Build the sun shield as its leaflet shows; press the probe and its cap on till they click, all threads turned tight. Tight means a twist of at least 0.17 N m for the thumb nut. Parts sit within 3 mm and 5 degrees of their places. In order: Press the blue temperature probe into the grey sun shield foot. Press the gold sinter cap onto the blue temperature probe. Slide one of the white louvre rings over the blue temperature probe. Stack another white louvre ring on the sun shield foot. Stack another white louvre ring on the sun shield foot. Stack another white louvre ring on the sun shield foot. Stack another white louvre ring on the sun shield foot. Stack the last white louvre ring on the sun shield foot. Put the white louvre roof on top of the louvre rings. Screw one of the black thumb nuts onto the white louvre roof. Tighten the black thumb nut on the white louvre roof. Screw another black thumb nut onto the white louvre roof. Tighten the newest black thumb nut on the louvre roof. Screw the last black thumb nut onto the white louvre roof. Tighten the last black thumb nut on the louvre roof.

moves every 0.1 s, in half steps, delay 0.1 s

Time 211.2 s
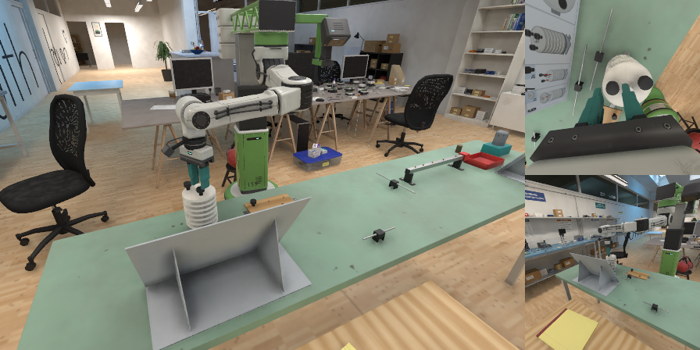C527 R452601442500600500414500552035e529538472

R544466549500438500500e556478514
R551488559500424500500
R555498562502418500500
R555502562502416500500e567502527
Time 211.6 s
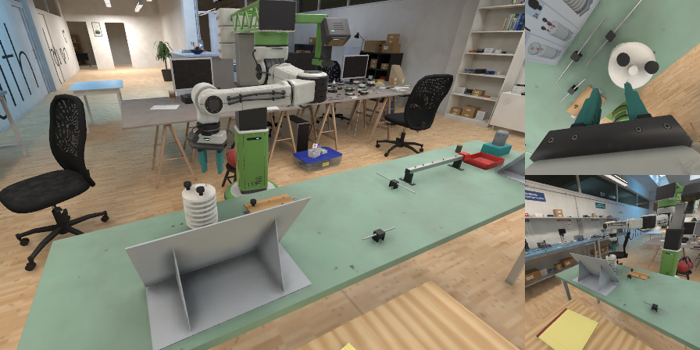C527 R463597454499600500400499501043e543536476

R553510560502416500500
R549522557502416500500
R544542549502416498500
R539558542500418498500e539536526
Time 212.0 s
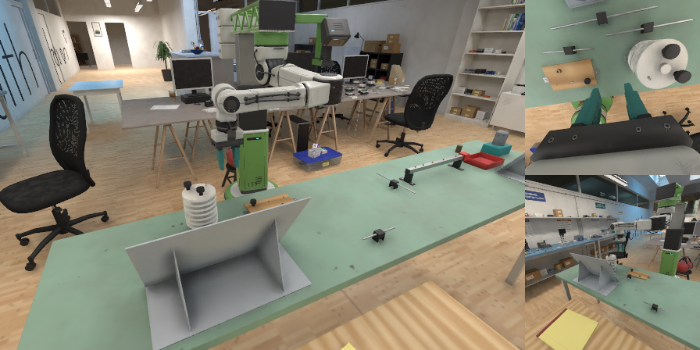C527 R474602465500600500419500442043e555539482

R535564540500418500500e537540528
R535564540502416500500e536546530
R535564540502416500500
R535564538500418500500
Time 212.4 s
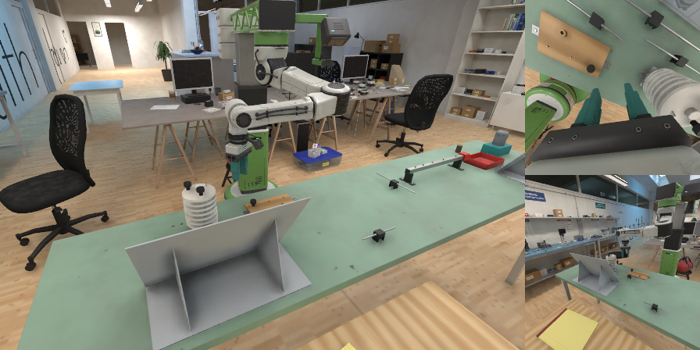C527 R482616474499600500468500405043e563549489

R535564538500418498500
R535564540502418498500
R532570537500426500500e528558551
R525574529500438500500e522554548
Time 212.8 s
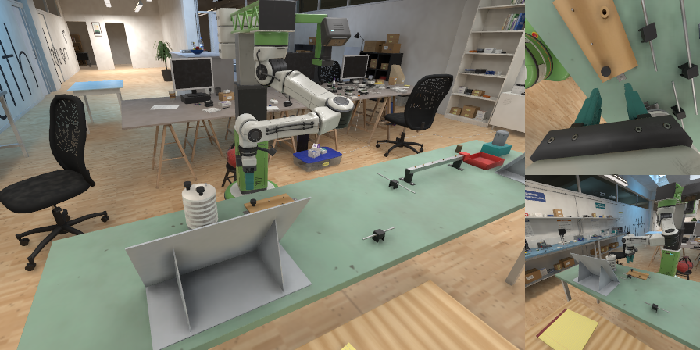C527 R489631482500600500527500404043e570563499

R516562518500462500500
R507544507500484500500
R502522502
hold
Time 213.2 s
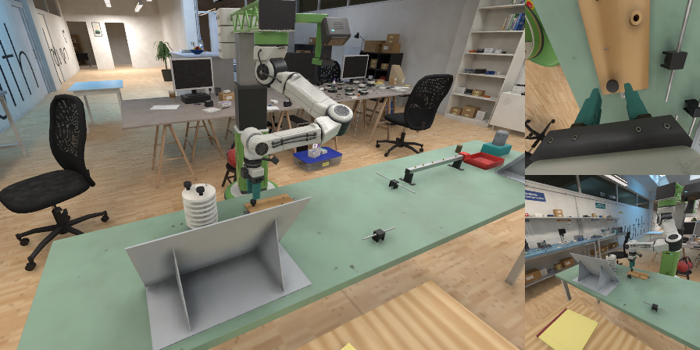C527 R491641485500600500544500410043e571570504

hold
hold
hold
R498512498
R498526496
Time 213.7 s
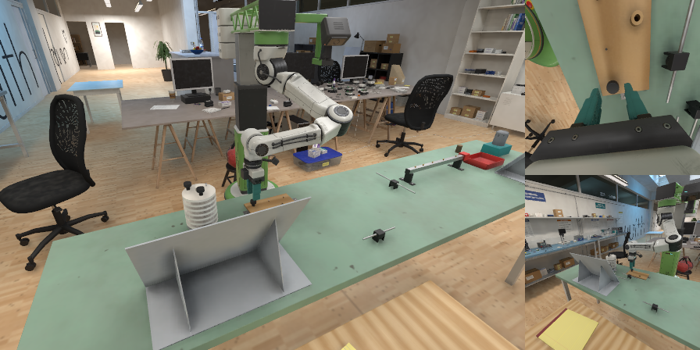C527 R491642484500600500544500410043e571570504

R498532498
R498530500
R498518500
hold
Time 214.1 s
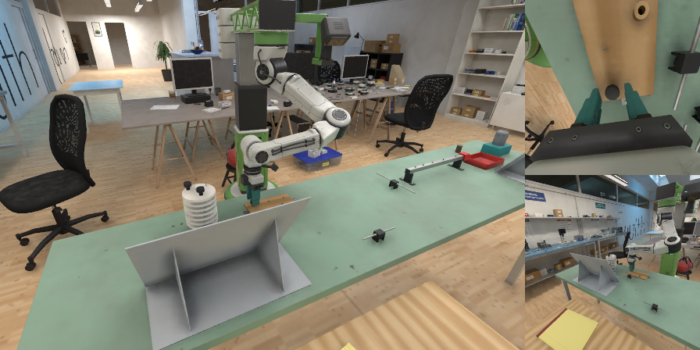C527 R491648484500600500544500410043e569573505

hold
R500500502500500500460
R500500500500500500460
R500500500500500500460
R500500500500500500461
hold
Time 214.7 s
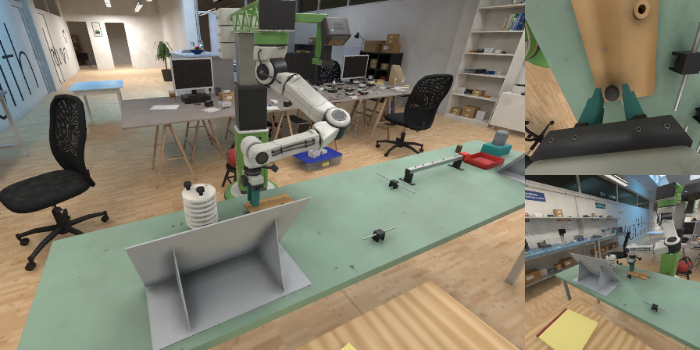C527 R491648484500600500544500410026e569573505

hold
hold
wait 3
R500480500
R500458500500496500500
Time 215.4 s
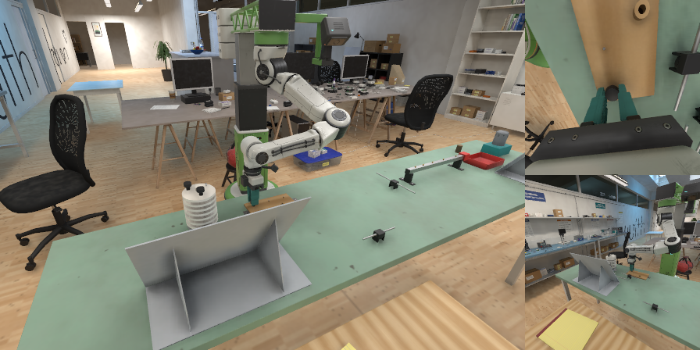C527 R491648484500600500544500410023e570572505

R491434493500480498500
R480422486500462500500e489484477
R471428479500442500500e477494472
R465438474500426500500e467508474
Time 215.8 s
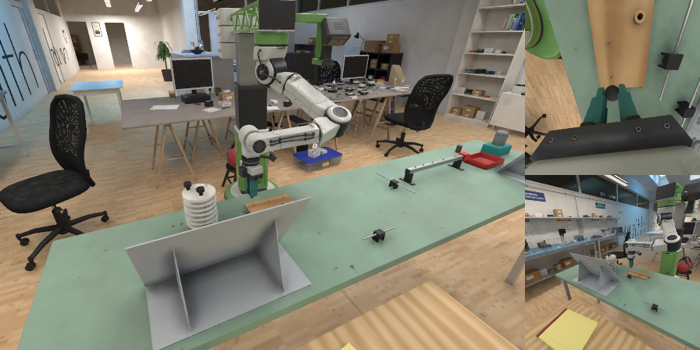C527 R488633482500600500561500421023e568570501

R460444470500418500500e459514473
R460444470500416500500e456504467
R461444472500416500500e459476456
R461444472500418500500e464454452
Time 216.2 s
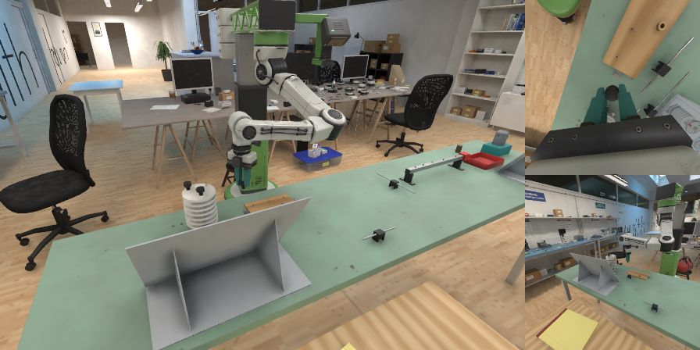C527 R480621476500600500596500471023e559569494

R460444470500418500500e465454454
R462446470500418500500e465452458
R460446470500416500500e463452460
R460446470500416500500e464458466
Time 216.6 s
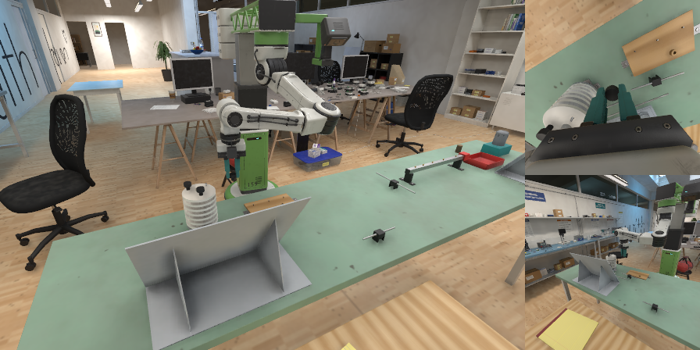C527 R471609469500600500595500532023e551558484

R458452471500418500500e460452466
R458454469498418500500e460456470
R456460467498418500500e453474475
R454472465500418500500e451490479
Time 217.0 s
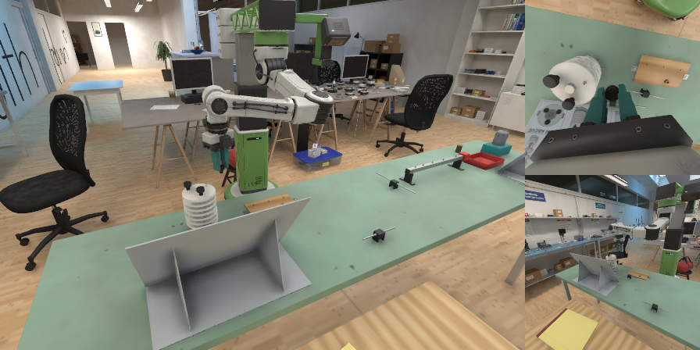C527 R462598463501600500558500581023e541550478

R454496467500426500500e450502484
R458518471498440500500e456512489
R474532481498464500500e475518497
R489536491498484500500
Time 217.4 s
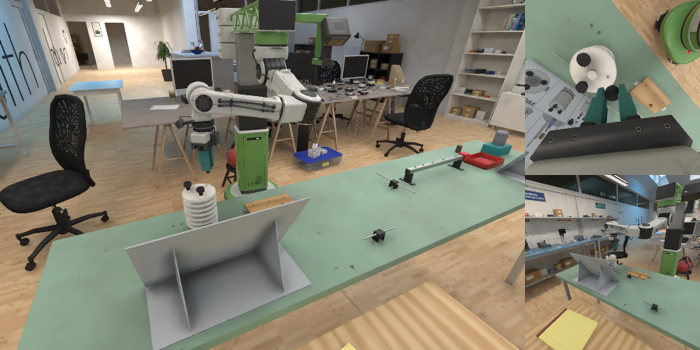C527 R453599456501600500512500599023e532552475

R498522498
hold
hold
hold
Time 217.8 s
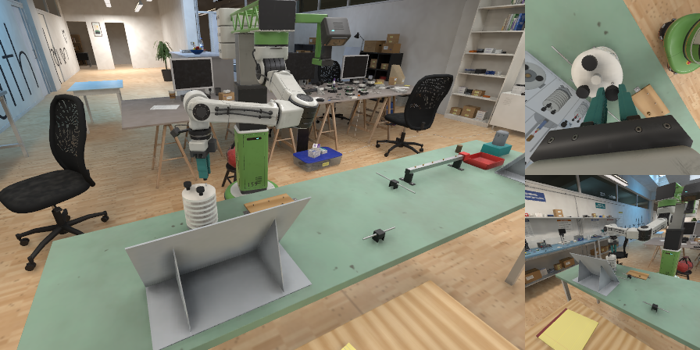C527 R452603456500600500508500600023e532553475

R500506500502486500500
R502512502502472500500
R502516502500472500500
R500516502498480500500
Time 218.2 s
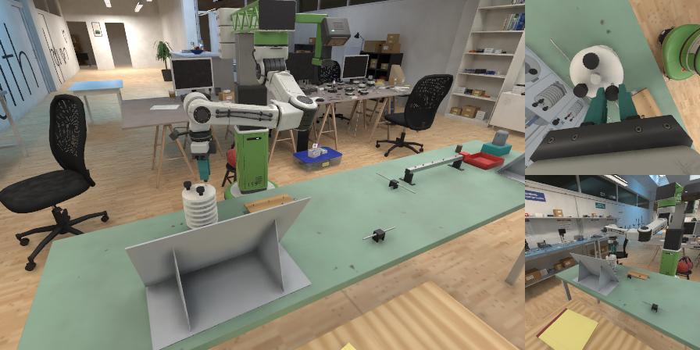C527 R452605456501600500493500600023e532556476

R500516502500490500500
R500516500500496500500
R500510500
hold
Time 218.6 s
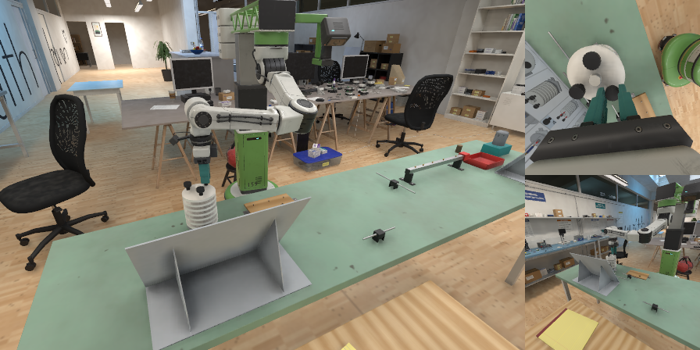C527 R452608456500600500488500599023e532558477

hold
R502502500500546500500e502484496
R502502500500594500500
R502502500500610500500
R502502500500612500500e504480496
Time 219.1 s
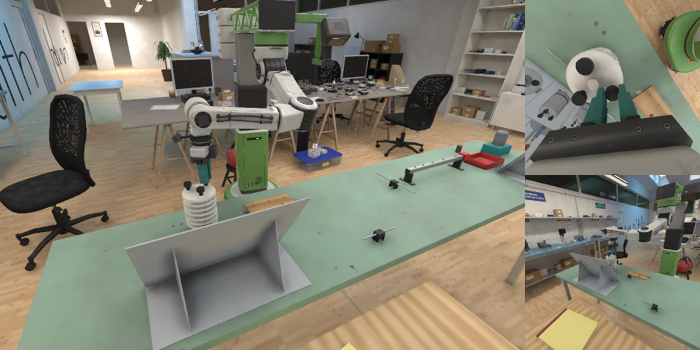C527 R452608456500600500531500595023e532555476

R500502502498614500500
R502502502498614500500e502480496
R502502502500612500500
R502502502500612500500e504482498
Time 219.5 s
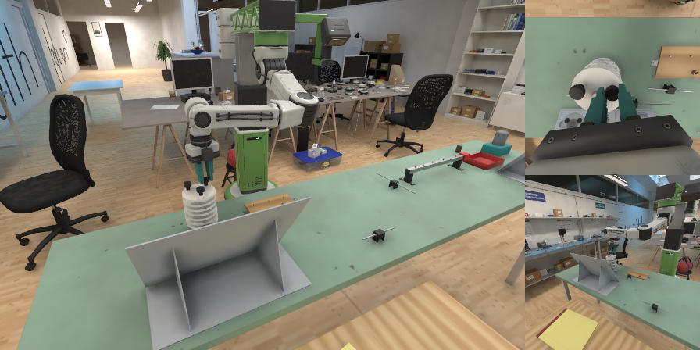C527 R452608455500600500591500541023e533551475

R502502502500614500500
R502502502500614500500
R502502502500612500500e502486498
R502502502500612500500
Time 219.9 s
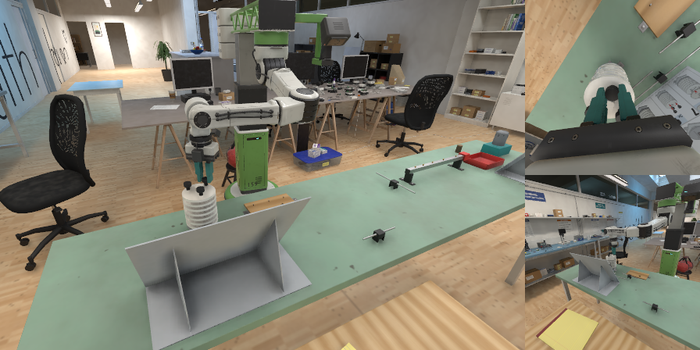C527 R452608455499600500591500460023e533548474

R502502502500614500500e506488499
R504502502500614500500
R504502502500612500500e504488500
R504502502500612500500
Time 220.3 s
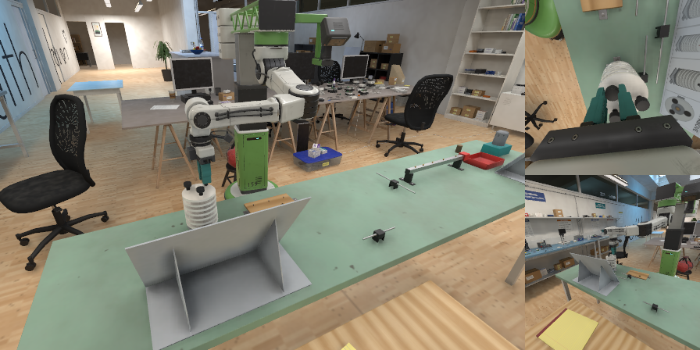C527 R452608456499600500531500405023e533545474

R504502502500614500500e500486498
R504502502500614500500
R504502502500612500500
R504502500500612500500e498490498
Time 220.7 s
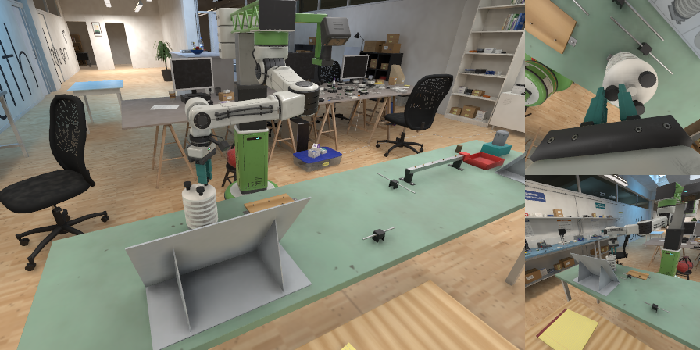C527 R452608456499600501451500413023e533543474

R504502500498612500500
R504502500498614500500
R504502500498614500500e498490498
R504502500498612500500
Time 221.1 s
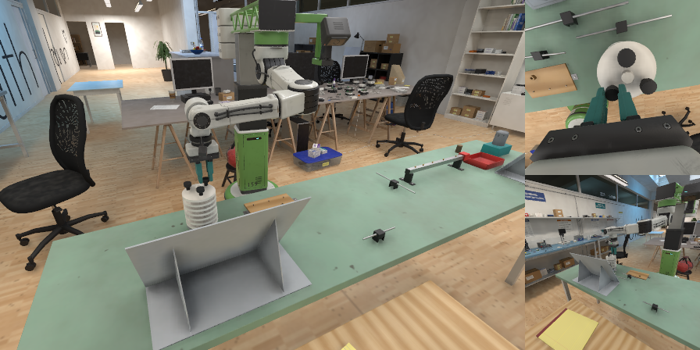C527 R452608456500600501402500478023e532541473

R504502500500612500500
R504502500500612500500e502490500
R502500500500614500500
R502502500500606500510
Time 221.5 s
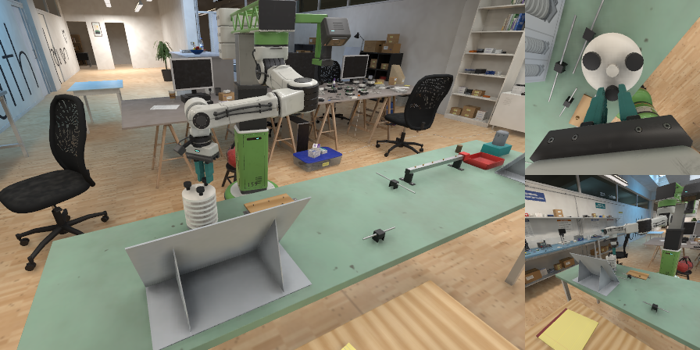C527 R452608456501600501418500558023e532539473

R502500500500566500508
R502500500500524500500
hold
hold
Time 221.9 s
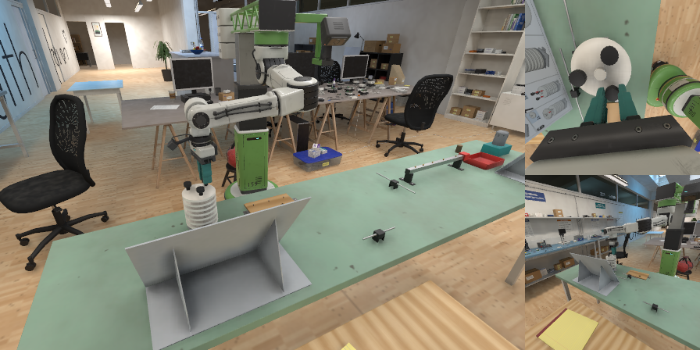C527 R452608456501600500448500585025e532540473

hold
R500500500500492500500e502494500
R500500500500454500500e502494500
R500498500500412500500
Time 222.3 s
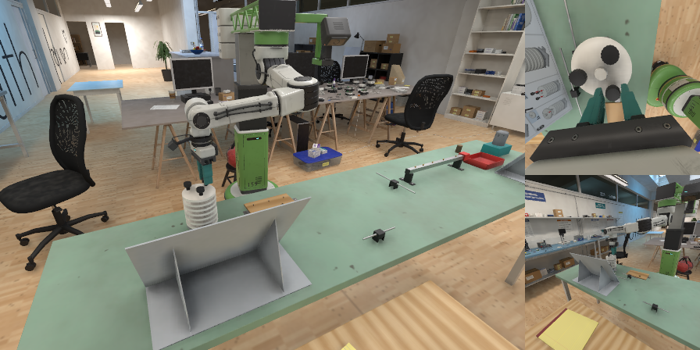C527 R453608456501600501442500581031e532539473

R498498500500392500500
R500500502500388500500e504504502
R500500502500388500500
R500500500500390500500
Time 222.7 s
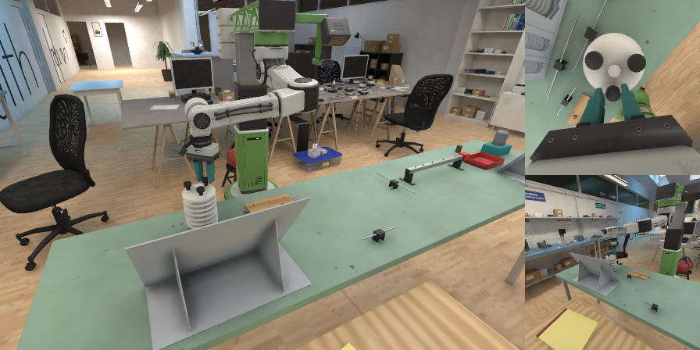C527 R453608456500600501401500515031e533541473

R500500500500390500500e498506500
R500500500500388500500
R498498500500388500500
R498500500500388500500e498506500
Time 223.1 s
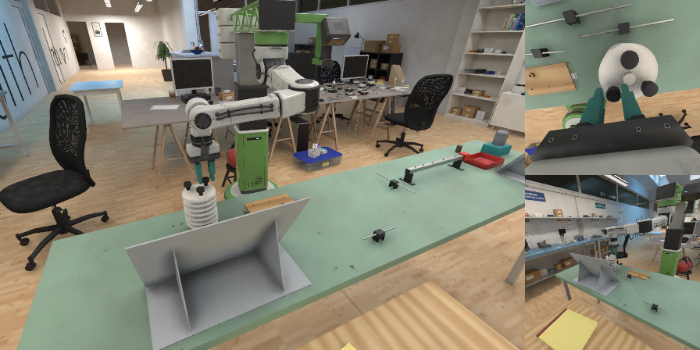C527 R452608456499600501423500437031e533543474

R500500502500390498500
R500500502500390498500
R500500500500388500500e502510502
R500498500500388500500
